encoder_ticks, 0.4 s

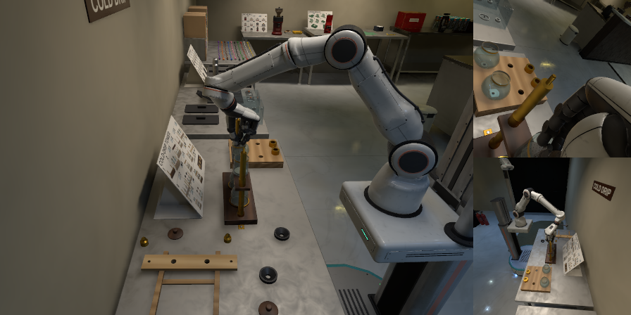R joints 25 36 84 -63 96 98, 527 -364 259, -1 -1 -100, -76 -65 1, 2, tips 21 53 177, 34 76 178, 8 77 178, -14 61 80, -31 60 73. Torso joints 553. Base. Camera 618 702 840, -7 -85 -53, -100 6 3
2332,2452,3006,1327,3142,3161,2,21,53,177,34,76,178,8,77,178,-14,61,80,-31,60,73,553,0,0,2048

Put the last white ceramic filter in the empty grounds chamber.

2332,2453,3005,1327,3142,3161,14,21,46,176,34,86,178,8,86,178,-14,60,82,-31,58,75,553,0,0,2048
